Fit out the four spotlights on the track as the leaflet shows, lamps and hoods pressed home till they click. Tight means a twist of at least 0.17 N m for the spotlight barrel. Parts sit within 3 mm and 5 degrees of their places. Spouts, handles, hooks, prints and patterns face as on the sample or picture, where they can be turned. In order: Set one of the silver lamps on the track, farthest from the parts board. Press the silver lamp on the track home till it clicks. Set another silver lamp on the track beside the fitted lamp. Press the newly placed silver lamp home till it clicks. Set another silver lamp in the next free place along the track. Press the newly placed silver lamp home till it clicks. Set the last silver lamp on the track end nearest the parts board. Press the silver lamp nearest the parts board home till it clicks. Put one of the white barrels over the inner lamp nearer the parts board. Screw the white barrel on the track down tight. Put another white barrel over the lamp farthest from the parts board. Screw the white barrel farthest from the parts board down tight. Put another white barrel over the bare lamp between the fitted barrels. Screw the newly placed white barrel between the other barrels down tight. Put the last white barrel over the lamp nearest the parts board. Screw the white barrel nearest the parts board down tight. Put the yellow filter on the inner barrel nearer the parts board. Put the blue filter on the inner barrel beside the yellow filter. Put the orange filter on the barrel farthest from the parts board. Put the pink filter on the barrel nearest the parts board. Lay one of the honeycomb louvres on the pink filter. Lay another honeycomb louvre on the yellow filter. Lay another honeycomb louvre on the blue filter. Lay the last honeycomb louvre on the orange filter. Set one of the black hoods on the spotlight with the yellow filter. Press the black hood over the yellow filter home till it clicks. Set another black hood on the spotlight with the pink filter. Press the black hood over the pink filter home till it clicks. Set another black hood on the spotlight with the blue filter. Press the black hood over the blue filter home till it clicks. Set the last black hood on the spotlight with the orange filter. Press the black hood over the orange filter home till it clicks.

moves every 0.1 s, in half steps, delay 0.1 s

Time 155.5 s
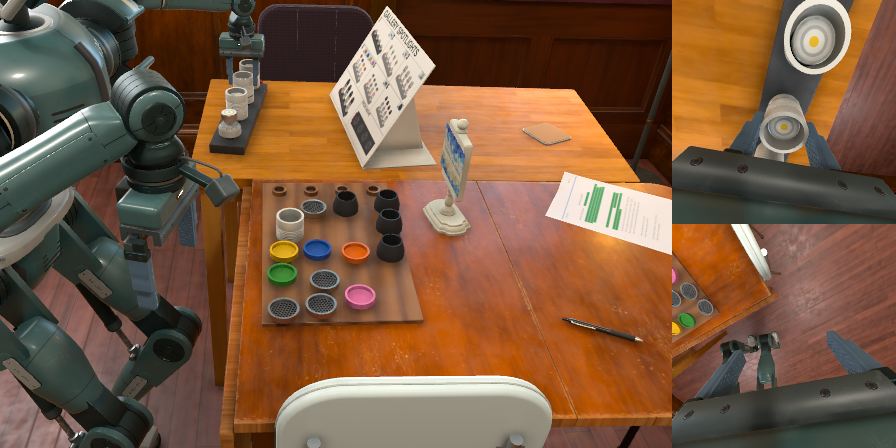C536 R461635407500600500481500402110e399608375 L449692674500600499402500520053e386624638

L500504500502608500500
L500504500502570500500
hold
L500504500502506500500
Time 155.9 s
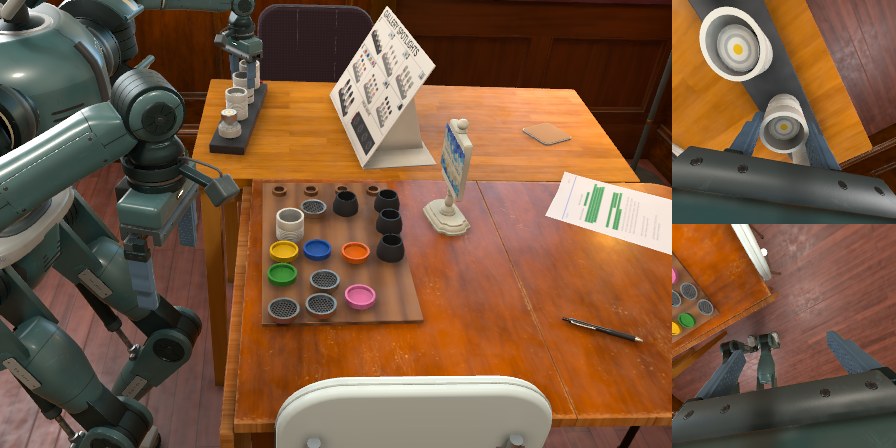C536 R461635407500600500481500402110e399608375 L449692674500600499431501572053e385625637

hold
L500504500502494500510
L500504500500454500507
L500502500500412500500
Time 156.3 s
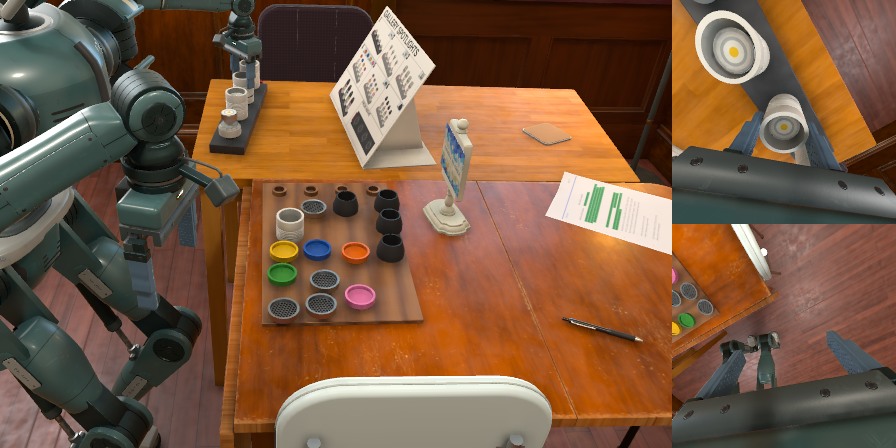C536 R461635407500600500480500402110e399608375 L449692674500600499428501569062e385625637

L500500500500390500500e500500500
L500498500500384498500
L500500500500382498500
L500500500500384500500e498504498
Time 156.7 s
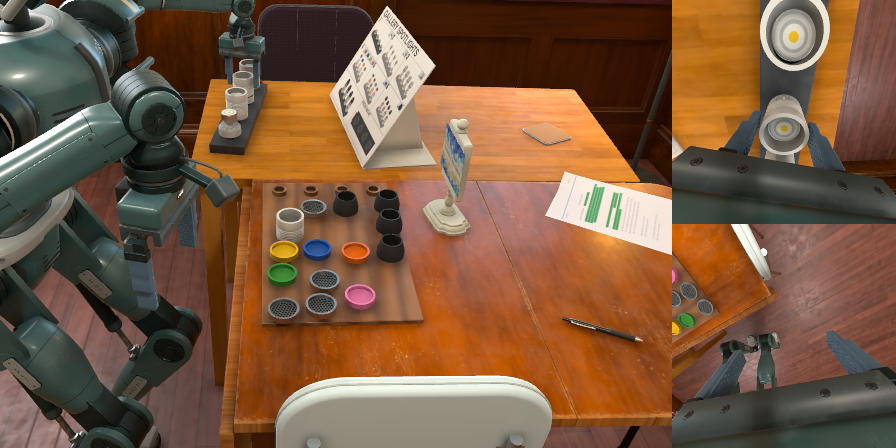C536 R461635407500600500481500402110e399608375 L449692674501600499400501498060e385624637

L500500500500386500500
L500500500500384500500
L498500500500384500500
L502500500500384498500e500504500
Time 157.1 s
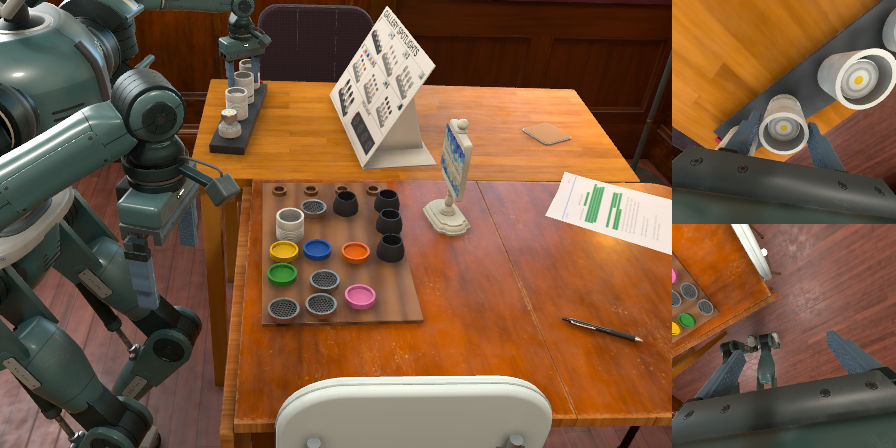C536 R461635407500600500481500402110e399608375 L449692674500600500434500425060e385624637

L502500500500384498500
L500500500498386498500
L498500500498384498500e500504500
L500500500500384500500
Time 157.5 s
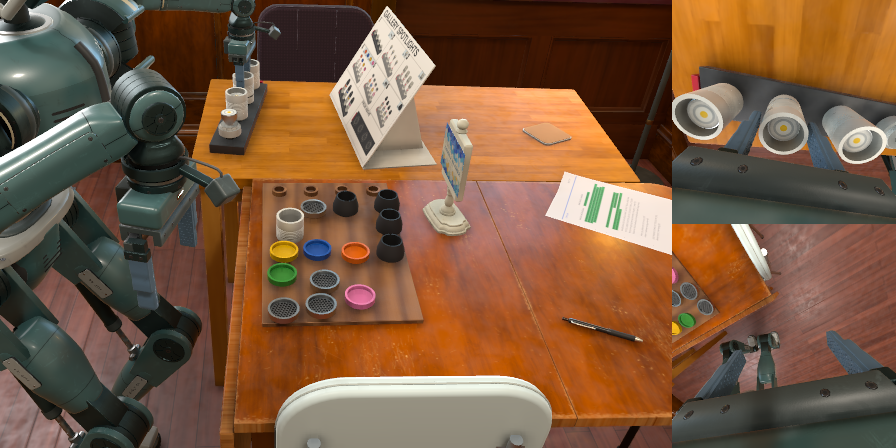C536 R461635407500600500480500402110e399608375 L449692674501600500511500401060e385625637

L500500500500384500500
L500500500500384498500e502502502
L500500500500384498500
L500500500498384498500
